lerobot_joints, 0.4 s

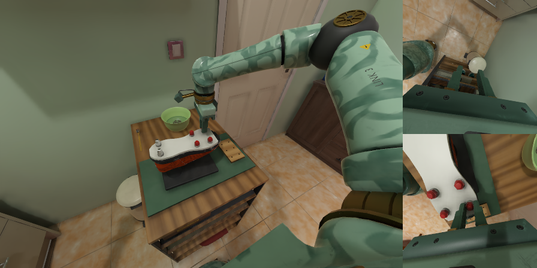R joints 128 37 -129 96 136 -82 170, 518 -227 208, 1 1 -100, 98 -17 0, 18. L joints 94 71 -71 104 130 -125 -4, 475 414 262, 13 5 -99, 97 18 14, 34. Torso joints 311. Base. Head -26 43. Camera 151 -36 553, 66 -33 -68, -44 -90 0
{"right_j1.pos": 128.1, "right_j2.pos": 36.6, "right_j3.pos": -128.8, "right_j4.pos": 95.7, "right_j5.pos": 136.5, "right_j6.pos": -81.5, "right_j7.pos": 170.0, "right_grip.pos": 17, "left_j1.pos": 94.2, "left_j2.pos": 71.0, "left_j3.pos": -70.9, "left_j4.pos": 103.7, "left_j5.pos": 129.8, "left_j6.pos": -125.4, "left_j7.pos": -4.0, "left_grip.pos": 31, "t1.pos": 311.1, "forward.pos": 0.0, "left.pos": 0.0, "turn_left.pos": 0.0, "pan.pos": -26.3, "tilt.pos": 42.6}

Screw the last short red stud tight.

{"right_j1.pos": 128.2, "right_j2.pos": 36.4, "right_j3.pos": -129.1, "right_j4.pos": 95.6, "right_j5.pos": 136.5, "right_j6.pos": -81.3, "right_j7.pos": 171.4, "right_grip.pos": 25, "left_j1.pos": 94.3, "left_j2.pos": 71.0, "left_j3.pos": -70.9, "left_j4.pos": 103.7, "left_j5.pos": 129.8, "left_j6.pos": -125.4, "left_j7.pos": -4.0, "left_grip.pos": 31, "t1.pos": 311.1, "forward.pos": 0.1, "left.pos": 0.0, "turn_left.pos": 0.0, "pan.pos": -26.2, "tilt.pos": 42.6}
